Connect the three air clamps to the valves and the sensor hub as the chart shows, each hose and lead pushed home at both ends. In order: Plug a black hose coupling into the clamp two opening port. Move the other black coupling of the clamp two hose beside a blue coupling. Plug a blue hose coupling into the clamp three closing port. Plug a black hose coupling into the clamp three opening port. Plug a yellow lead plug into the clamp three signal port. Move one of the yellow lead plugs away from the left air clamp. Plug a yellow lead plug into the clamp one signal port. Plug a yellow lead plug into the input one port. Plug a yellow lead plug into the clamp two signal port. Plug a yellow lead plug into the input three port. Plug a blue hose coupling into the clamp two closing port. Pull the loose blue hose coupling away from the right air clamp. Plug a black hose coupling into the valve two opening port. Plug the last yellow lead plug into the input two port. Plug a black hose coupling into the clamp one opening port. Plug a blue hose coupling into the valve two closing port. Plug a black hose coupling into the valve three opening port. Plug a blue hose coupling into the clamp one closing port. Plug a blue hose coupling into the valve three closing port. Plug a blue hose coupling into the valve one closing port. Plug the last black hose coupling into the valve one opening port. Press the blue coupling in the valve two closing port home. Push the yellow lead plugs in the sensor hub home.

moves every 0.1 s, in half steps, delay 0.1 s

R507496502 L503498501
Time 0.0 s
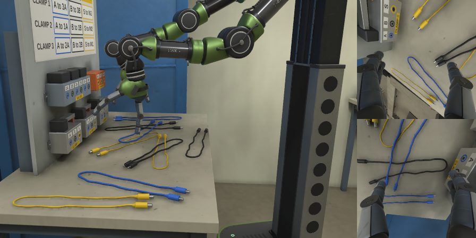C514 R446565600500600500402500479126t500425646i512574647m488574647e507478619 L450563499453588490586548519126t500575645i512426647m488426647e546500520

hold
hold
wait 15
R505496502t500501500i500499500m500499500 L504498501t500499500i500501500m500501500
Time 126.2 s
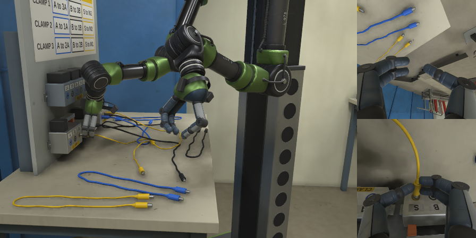C514 R420583519482598493511495401007t500488628i512512630m488512630e491517567 L499554430472594478567503426026t500522630i512479631m488479631e571528501

R492496501
R494496502m500493497
Rt500508496i500493497m500492496
Rt500509495i500492496m500491495
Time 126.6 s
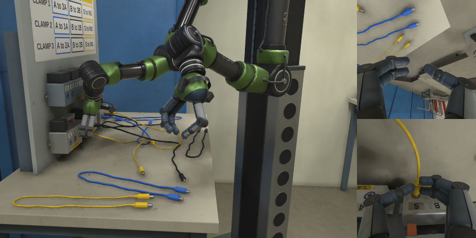C514 R419583519482598493511495401007t500488627i512512630m488512631e491516567 L500554430472594478567503426026t500522630i512479631m488479631e571528501

Rt500510494i500491495
hold
Rm500490495
hold
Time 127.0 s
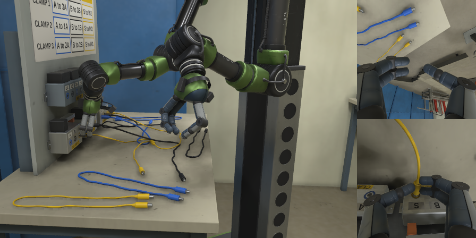C514 R419583519482598493511495401006t500489627i512512630m488512631e490516567 L499554430472594478567503426026t500522630i512479631m488479631e571528501

hold
hold
hold
R495498504t500511493i500489494m500489493
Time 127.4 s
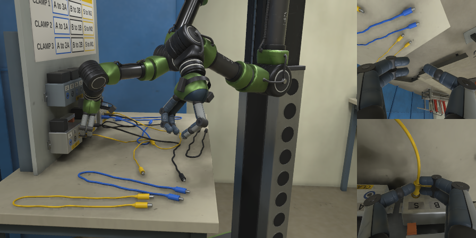C514 R419583519482598493511495401006t500489627i512512630m488512631e490516567 L499554430472594478567503426026t500522630i512479631m488479631e571528501

R489498504t500513491i500487493m500487492
R482498504
R479498506
R474498505
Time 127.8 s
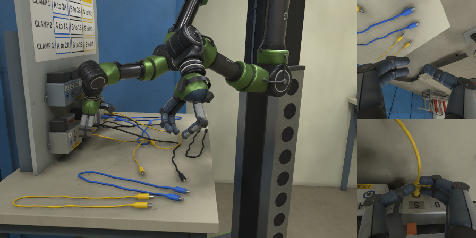C514 R418583519483598493511495401005t500490626i512513630m488512631e490515566 L500554430472594478567503426026t500522630i512479631m488479631e571528501

R474498505
hold
R481496505498502501500
hold
